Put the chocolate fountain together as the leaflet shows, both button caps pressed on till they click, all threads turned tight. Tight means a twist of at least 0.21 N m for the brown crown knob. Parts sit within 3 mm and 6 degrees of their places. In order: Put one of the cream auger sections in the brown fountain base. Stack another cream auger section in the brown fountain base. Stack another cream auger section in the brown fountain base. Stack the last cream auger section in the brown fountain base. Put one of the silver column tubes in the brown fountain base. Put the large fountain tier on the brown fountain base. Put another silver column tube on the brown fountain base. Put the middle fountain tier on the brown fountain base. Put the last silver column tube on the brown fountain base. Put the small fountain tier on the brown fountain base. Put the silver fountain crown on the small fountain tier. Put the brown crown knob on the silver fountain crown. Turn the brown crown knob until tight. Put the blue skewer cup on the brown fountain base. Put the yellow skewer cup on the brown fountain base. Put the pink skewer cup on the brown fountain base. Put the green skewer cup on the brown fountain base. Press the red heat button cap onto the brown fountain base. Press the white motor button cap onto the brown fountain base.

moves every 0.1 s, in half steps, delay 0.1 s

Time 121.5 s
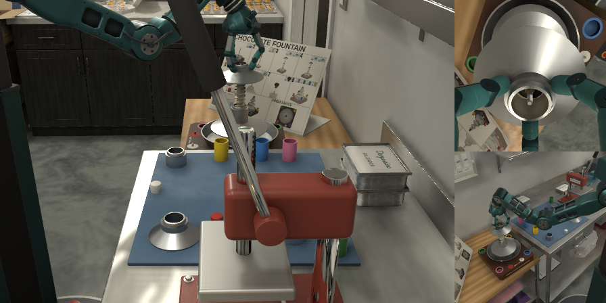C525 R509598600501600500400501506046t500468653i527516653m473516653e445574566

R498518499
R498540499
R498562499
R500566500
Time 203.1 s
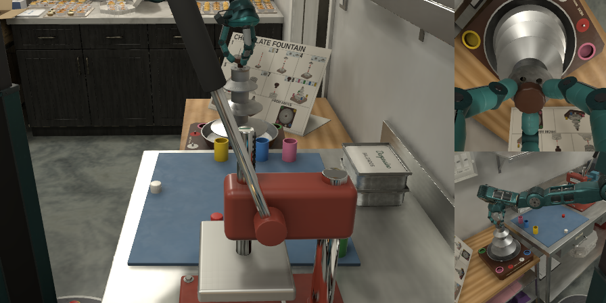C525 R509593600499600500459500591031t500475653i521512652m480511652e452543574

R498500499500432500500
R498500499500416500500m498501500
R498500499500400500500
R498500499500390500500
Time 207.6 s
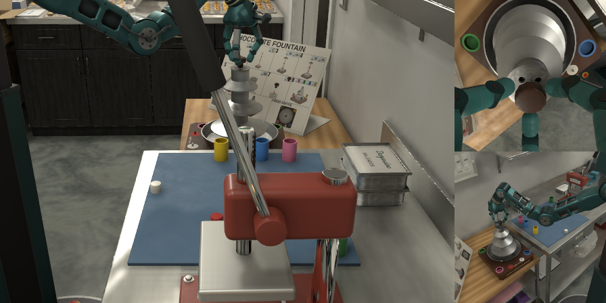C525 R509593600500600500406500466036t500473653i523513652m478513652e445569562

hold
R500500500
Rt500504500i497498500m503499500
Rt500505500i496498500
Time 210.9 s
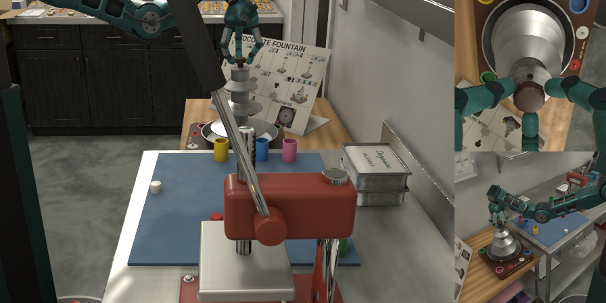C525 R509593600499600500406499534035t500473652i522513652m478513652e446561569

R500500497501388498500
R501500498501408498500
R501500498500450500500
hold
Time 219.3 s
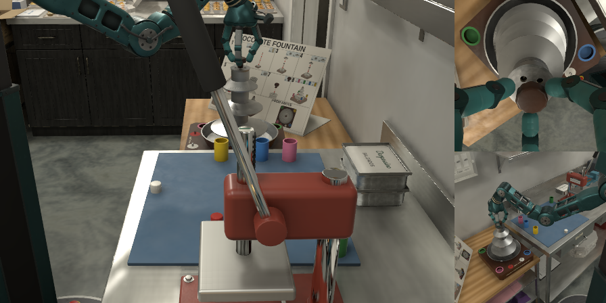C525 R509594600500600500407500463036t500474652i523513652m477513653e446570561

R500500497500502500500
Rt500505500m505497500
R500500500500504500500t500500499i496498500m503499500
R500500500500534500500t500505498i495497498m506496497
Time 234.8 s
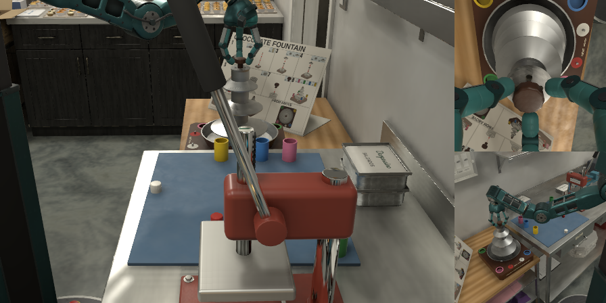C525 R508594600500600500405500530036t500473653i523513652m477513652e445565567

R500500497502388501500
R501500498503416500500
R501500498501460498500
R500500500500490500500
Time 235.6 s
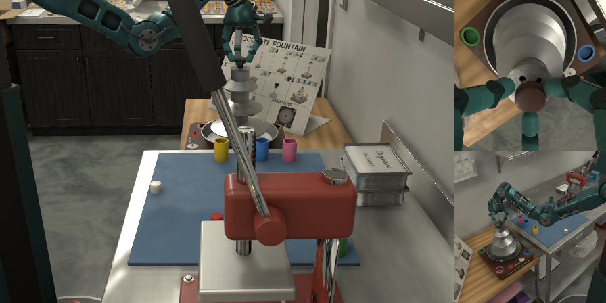C525 R509594600500600500407500463036t500474653i523513652m478513653e446570561

R498500499500502500500t500506500i496498500m505497500
R498500499500504500500t500501499i495497499m505497499
R498500499500530500500t500506497i493496497m507496497
R498500499500572500500t500515493i483490491m517490491
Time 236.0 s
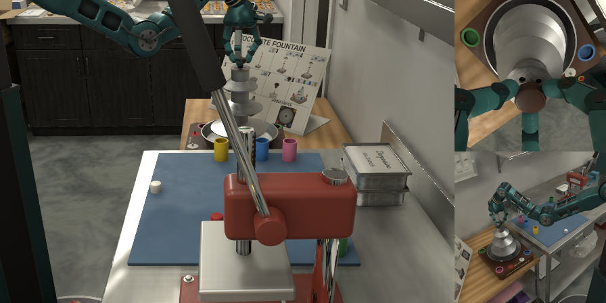C525 R509594600500600500407500464028t500478654i520512653m481511653e446570561

R500500500500602500500t500523489i475486485m525485484
R500500500499612502500t500524488i474485483m527484482
R498500499497614500500i475485484m526485483
R497498500498612499500
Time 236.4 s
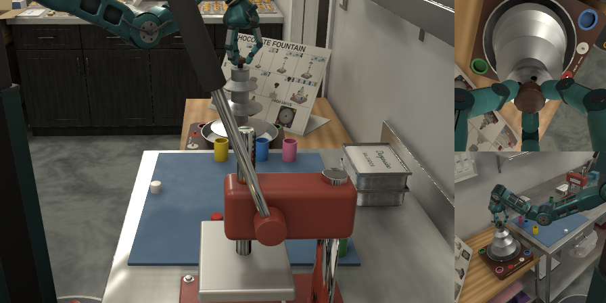C525 R509594600499600501407499536024t500479652i518510652m483510652e446562569

R498498499498602499500
R498498499500584500500
R498498499499572502500
R498498499499558502500
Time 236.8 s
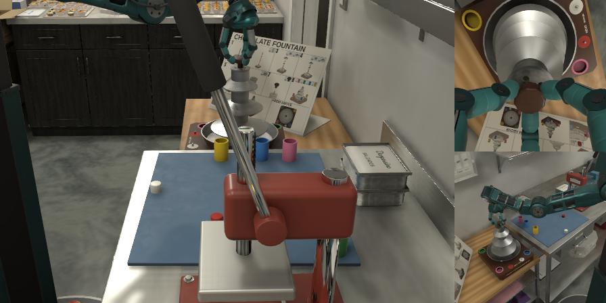C525 R509594600500600500445500583024t500479652i518510652m483510652e449551573

R498498499500534500500
hold
hold
Rt500520491i479487487m522486486
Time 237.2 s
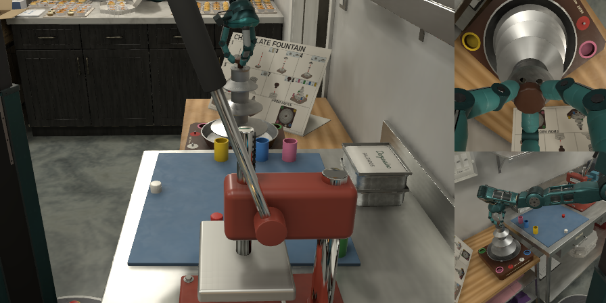C525 R509594600500600500469500595024t500479652i518510652m483510652e452539575

R497498497500498500500t500508497i491494496m510494496
Rt500499500i501500500m500500501
R498498499500492500500t500499500m499500500
R498500499500468503500t500498500i501501500m499501500
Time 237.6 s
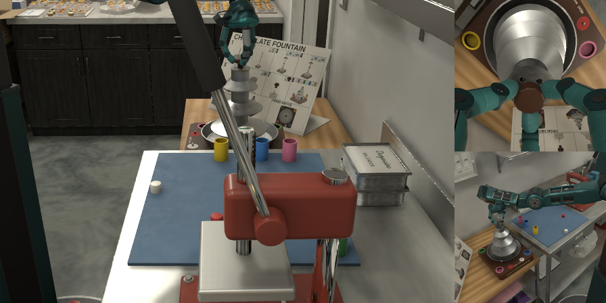C525 R509594600500600500468500595027t500477653i519511653m482511653e452540575

R498500499500444500500i501501500m499501499
R498500499500428500500t500496499i503502499m497502499
R497502500500412500500
R500500500500398500500t500498500i502501500
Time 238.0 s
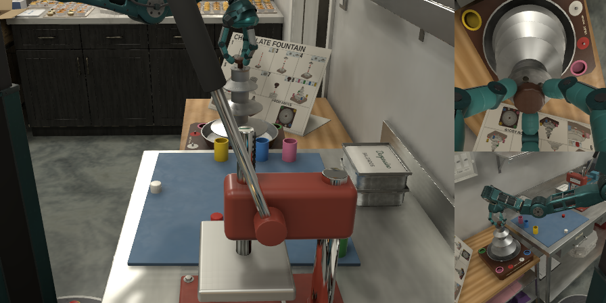C525 R509594600499600500433500574033t500474652i521512652m479512653e449552573

R498500499500390500500m498501500
R500500497500388500500i501500501
R500500497500388500500
R501500498503392500500
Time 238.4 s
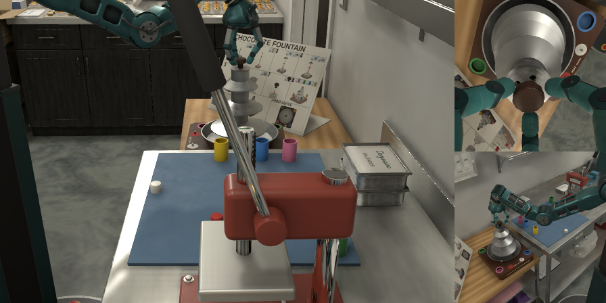C525 R508594600499600499400499504036t500473653i523513653m477513653e445566566

R501500498503428500500
R501500498501470498500
hold
hold
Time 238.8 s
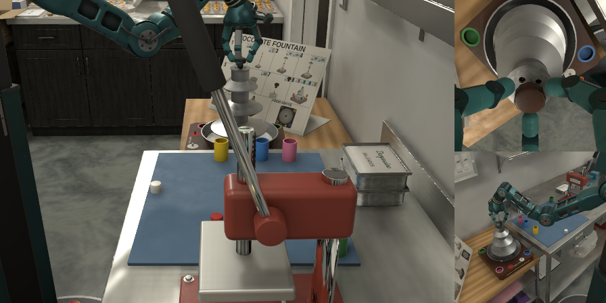C525 R509594600501600500407501462037t500473653i523513653m477513653e446570561

hold
hold
hold
R500502500
R500502500
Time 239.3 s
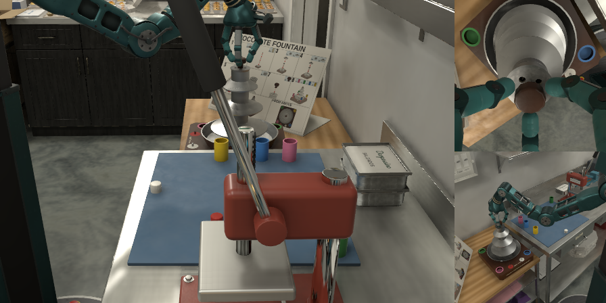C525 R509594600500600500407500463037t500473653i523513653m477513653e446570561

hold
hold
Rt500506500i495497500m504497500
R500500500499502502500
Rt500506500i495497500m505497500
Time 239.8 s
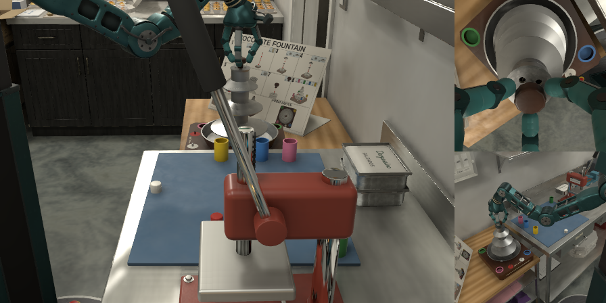C525 R509594600500600500407500463030t500477653i520512653m479512653e446570561

R500500500500510500500t500500499m505497500
R498500499500546500500t500502499i498499499m501499500
R498500499500586500500t500510496i488493494m510494495
R500500500500608500500t500518493i481489490m518490490
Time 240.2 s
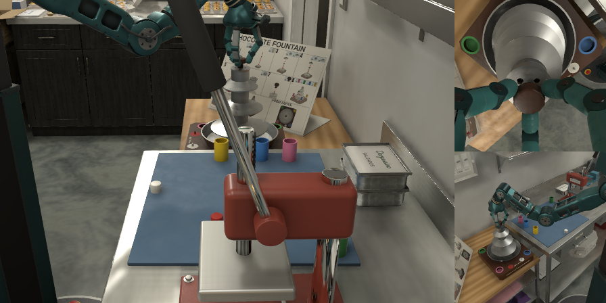C525 R509594600499600500400499494027t500477653i518511653m481511653e445568564

R499500502500614500500t500519491i480488488m520488487
R499500502498614499500t500521490i478487487m522487486
R500500500498610499500t500522489i476486485m524486485
R500498500497594500500t500523489i475485484m525485484
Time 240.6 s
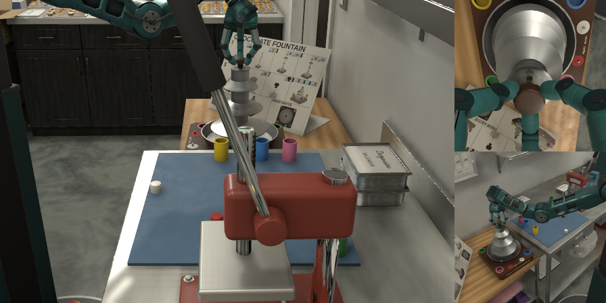C525 R509594600500600500420500560025t500479652i517510652m482510652e446561570

R500498500499578502500m525485484
R500498500500570500500
R500498500501552498500
R498498499
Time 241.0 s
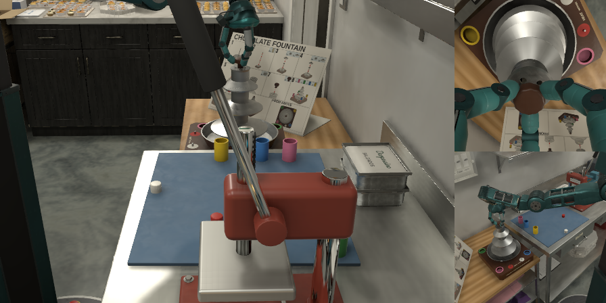C525 R509594600500600500464500593024t500479652i517510652m482510652e451544574

R498498499500506500500
hold
hold
hold
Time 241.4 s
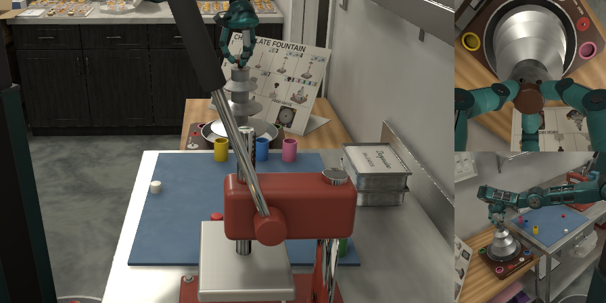C525 R509594600500600500469500595024t500479652i517510652m482510652e452539575

Ri476485484m524484483
Ri476485484m524484483
R498496499i476485485m524484484
Ri476485485m524484484
Ri476485485m524484484
Ri476484485m524484484
Ri476484484m524484483
Rt500516493i482489490m518488490
Rt500505498i495497498m505496498
R498496499500500500500t500499500i501500500m499500500
Rt500499500i501501500m499501500
R498498499500492500500t500498499i501501499m499501499
R500500500502468501500t500498499i502501499m499501499
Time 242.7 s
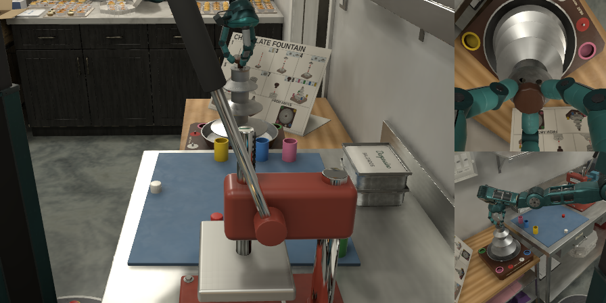C525 R509594600500600500468500595029t500476653i519511653m480511653e452540575

R500502500502442501500t500497500i503502500m497501500
R498502499500426500500m498501500
R498500499500412500500m498501500
R498500499500396500500
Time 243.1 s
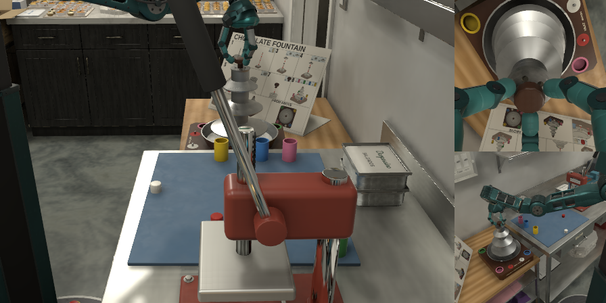C525 R509594600499600500437499578034t500474653i521512652m478512652e449553573

R498500499500388500500i501501500
R500500497501388498500
R501500498501388498500
R501500498500396500500
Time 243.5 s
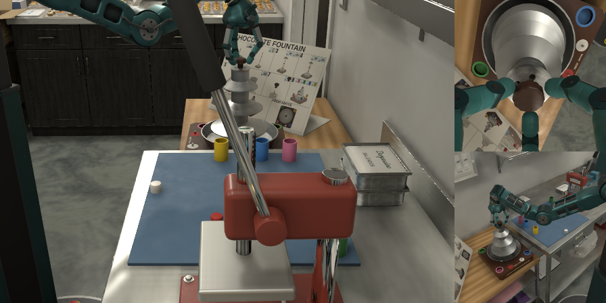C525 R508594600500600500400500502036t500473653i523513652m478513652e445568564

R501500498500432500500
hold
R500500500502496501500
hold
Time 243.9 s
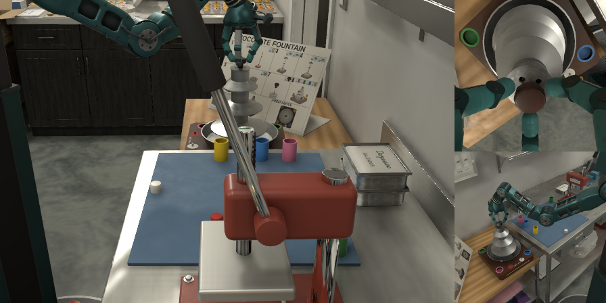C525 R509594600500600499407500463036t500473653i523513652m478513652e446570561

hold
hold
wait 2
R501502498
hold
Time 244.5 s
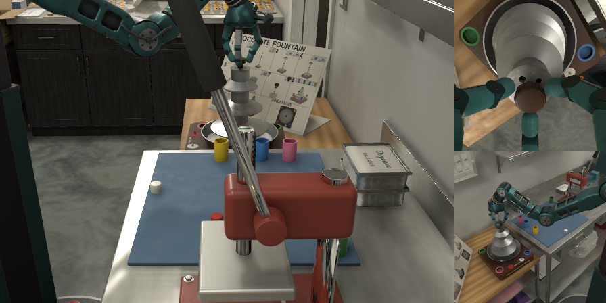C525 R509594600500600500407500463036t500473653i523513652m478513652e446570561

hold
hold
Rt500506500i496498500m503498501
R499500502500502500500
Ri496498500m504498500
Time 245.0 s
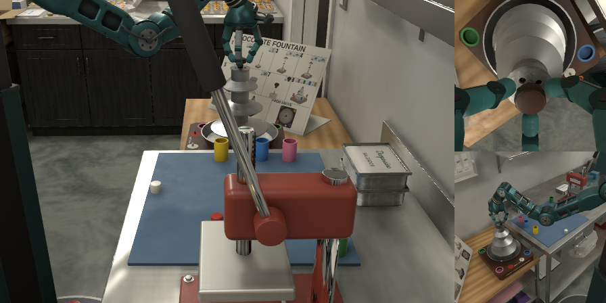C525 R509594600499600500407500463032t500476653i521512652m478512653e446570561

R500498500500510500500t500501500i496498500m505497500
R498500499500546500500i500500499m505497500
R497500500500586500500t500506498i495497498m506497498
R500500500498608499500t500514494i486492493m515492492
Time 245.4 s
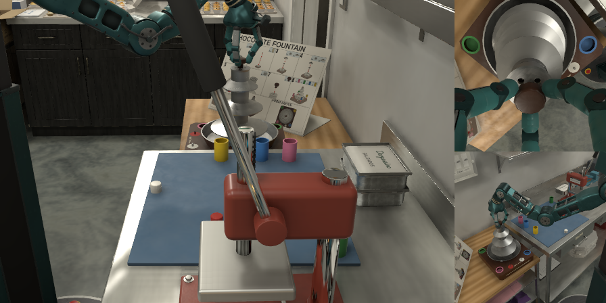C525 R509594600499600500401499484028t500477653i520511653m481511654e445569562

R500500500497614500500t500520491i480488489m520488488
R500500500497614500500t500521489i478487487m521488486
R498500499498610499500t500523488i476486485m523487485
R498498499498594499500t500523488i475485484m523486484
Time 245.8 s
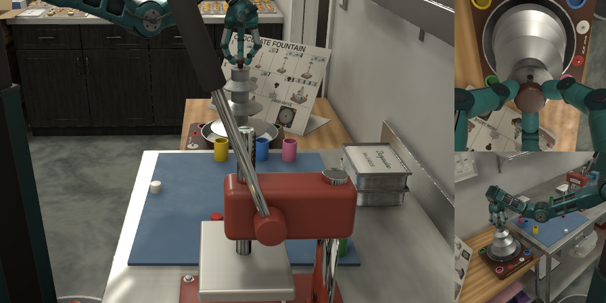C525 R509594600500600500426500567024t500479653i518511652m483510652e448556571

R498498499500578500500
R498498499500568500500i475485485
R497498497500552500500
R497498497500528500500
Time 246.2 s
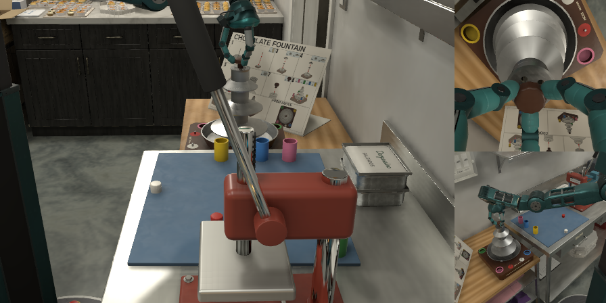C525 R509594600500600500465500594024t500479652i518511652m483510652e452541575

Ri475484485m523486485
Ri475484484m524486484
Ri475484484
Rt500511495i487491493m513492493
Rt500499500i499500500m501500500
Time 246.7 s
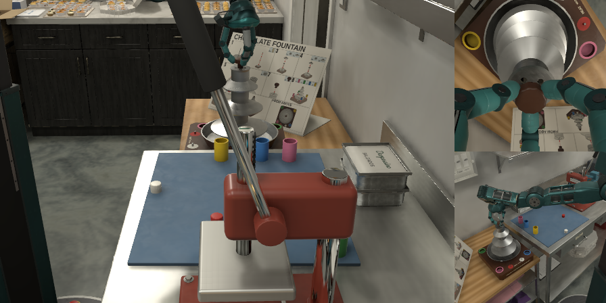C525 R509594600500600500468500595024t500479652i519511652m483510652e452539575

Ri501500500m499500500
R497500500500500500500t500499500i501501500m499500500
R499498502500490500500t500499500i502501500m499500500
R500496500500476500500t500498500i502501500m499501500
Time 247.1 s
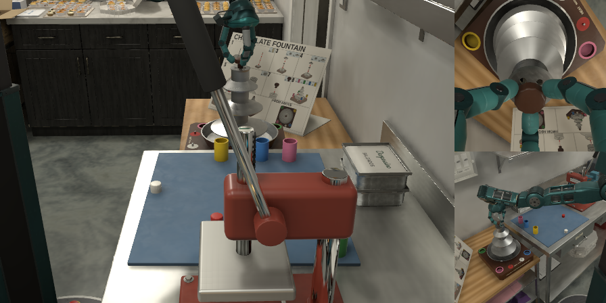C525 R509594600500600500468500595029t500477653i520512652m481511653e452539575

R500488500500466500500t500493499i505503500m494503499
R500478500500462500500
R498478499500470500500t500496500m495503500
R498488499500484500500
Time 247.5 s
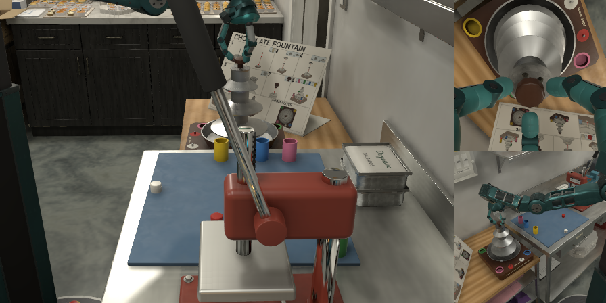C525 R509590600500600500445500583041t500470652i525514652m475514652e450548573

hold
hold
hold
hold
R503486497t500498500i502501500m498501500
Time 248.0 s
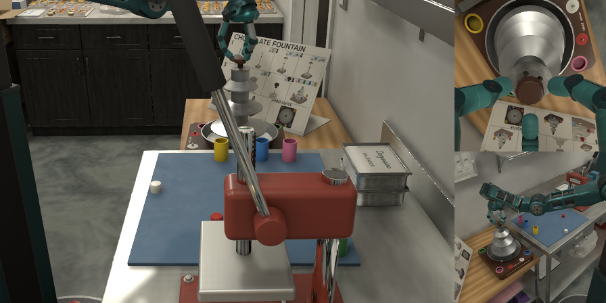C525 R509590600500600500443500582042t500471653i525514652m474515652e450549573

R509474489
R529482469
R543504447500502497500
R548532425501502496500
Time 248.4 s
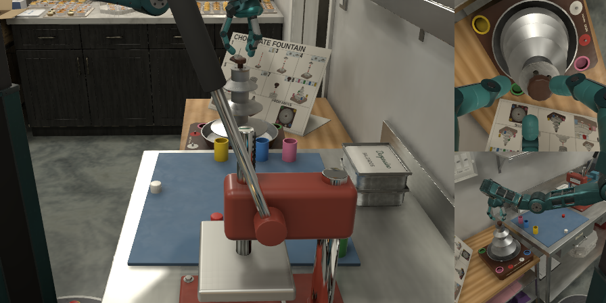C525 R514587594501600500444501583046t500469653i527515652m473516652e453547570

R540552413501500496500
R523566412501498493500
R505572415499498492500
R487578420499496492500
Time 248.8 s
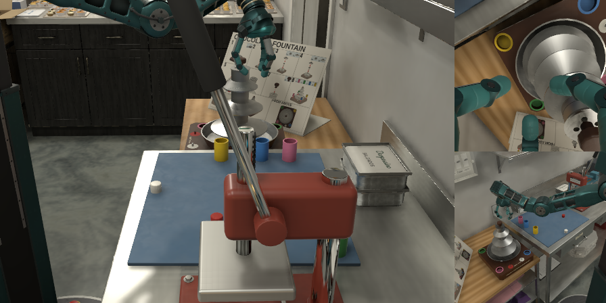C525 R519598579504600501443502582046t500469653i527516652m473516652e454558562

R480576428501496490500
R483566443501496493500
R491548461
R498524480
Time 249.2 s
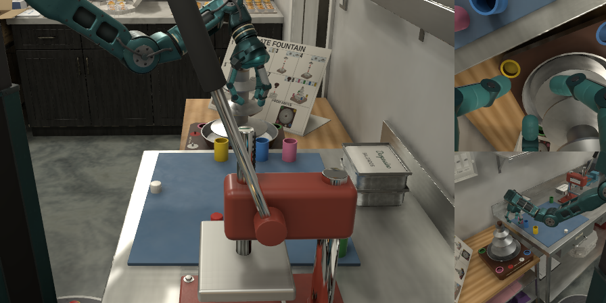C525 R516613564510600501441505581046t500469653i527516652m473516652e445579550

hold
R500500500
hold
B499500499
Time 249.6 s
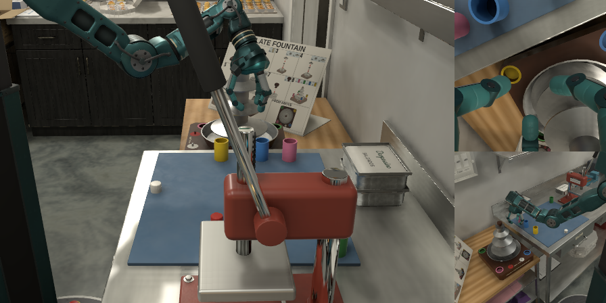C525 R516614563510600501441505581046t500469653i527516652m473516652e444579549

R500500500 B492500490
B479500473
R497498500 B465502450
R492494501500500497500 B455503431
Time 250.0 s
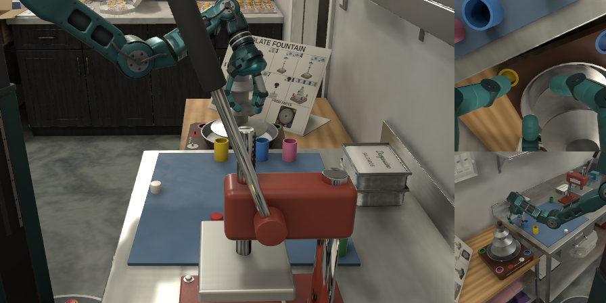C525 R513615561509600501443504582046t500469653i527516652m473516652e441579550

R491494498 B449504424
B450505427
B456504434
B467503452
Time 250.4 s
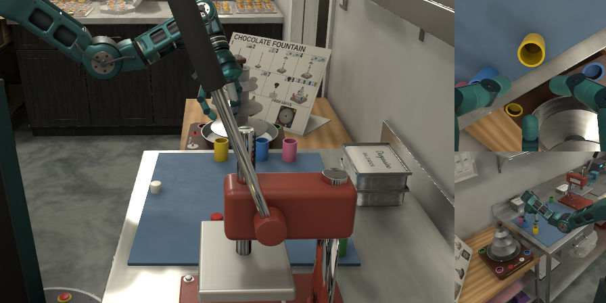C525 R497614542511599499460505592046t500469653i527516652m473516652e426579545

R507504501 B481502472
B499502485
R504502498 B517502487
B533502478
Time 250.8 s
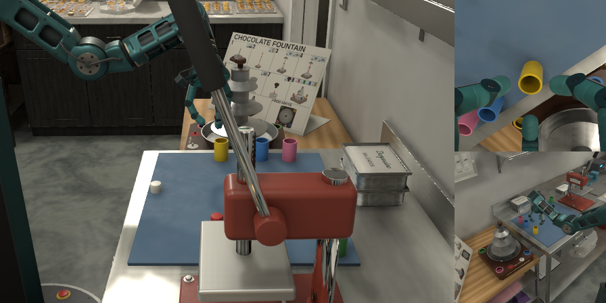C525 R493614533511599498468506595046t500469653i527516652m473516652e421579540

B546501466
B554500458
R504502493 B556500455
B550500459
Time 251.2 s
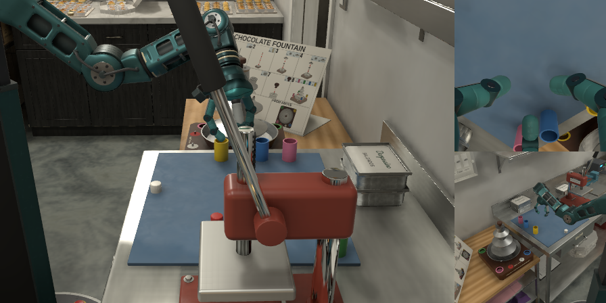C525 R506614507510599497477505597046t500469653i527516652m473516652e432579525

R496498502 B540501466
B524501477
B510501490
R494496510 B501501508
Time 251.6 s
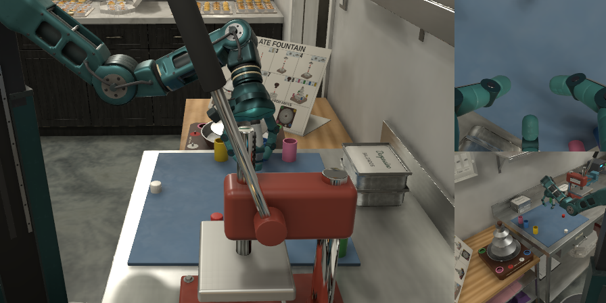C525 R514615483509600497485505599046t500469653i527516652m473516652e442579504

R495496509 B500501529
R500498506 B502502546
R504502501500498500500 B504502558
B505502566
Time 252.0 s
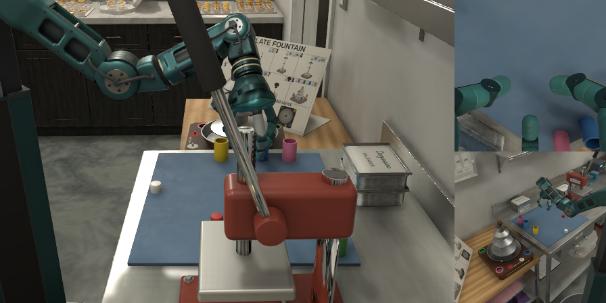C525 R517614501510599498473505596046t500469653i527516652m473516652e444579513

B505502572
B504502574
R497498503 B504502572
B504502566
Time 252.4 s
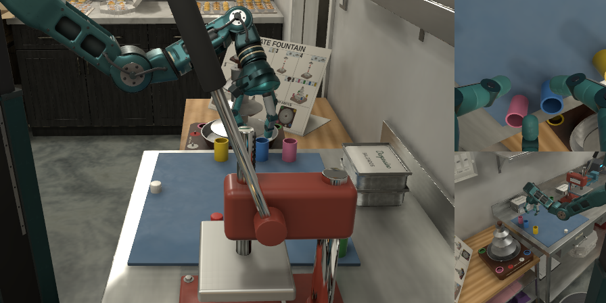C525 R519614531510599500453505588046t500469653i527516652m473516652e446580528

B503502557
B502502545
B501502531
R498498499 B500502515
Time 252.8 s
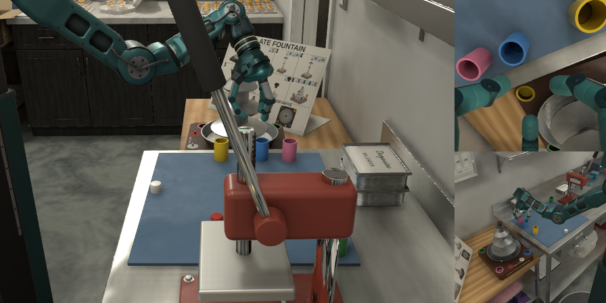C525 R518615551510599501441505581046t500469653i527516652m473516652e445579538

R498498496
hold
hold
hold
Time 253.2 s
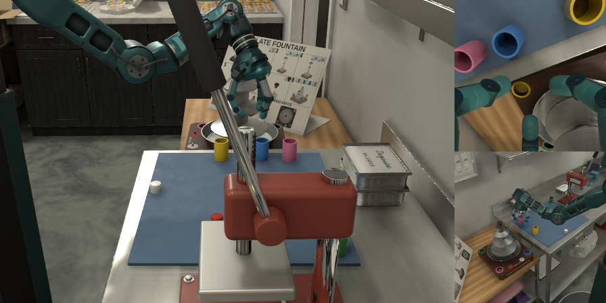C525 R517614551510599501441505581046t500469653i527516652m473516652e445580538

hold
R503506487 B500500500
R509512471
R513524454500498497500
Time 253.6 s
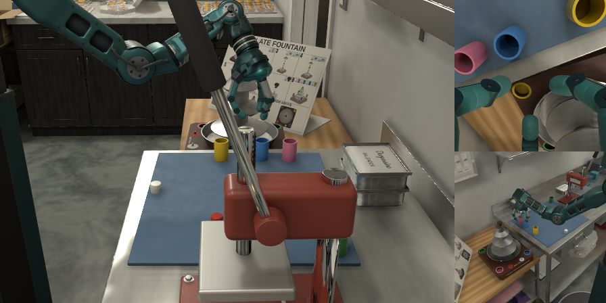C525 R518616549510599501441505581046t500469653i527516652m473516652e445580536

R514532446500498494500
R509534452500500494500
R506526466501502496500
R503514484
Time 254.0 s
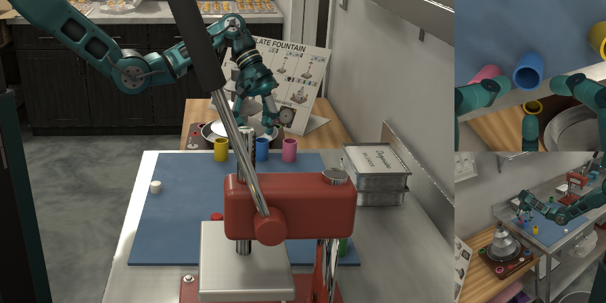C525 R520622539513599501441507580046t500469653i527516652m473516652e443584531

R502504494
hold
hold
R500512500
R500526500
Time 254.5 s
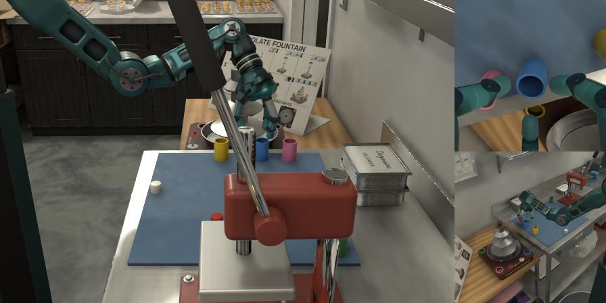C525 R521623539514599502441507581046t500469653i527516652m473516652e442585530

R500534500
R500534500
R500528500
R500520500
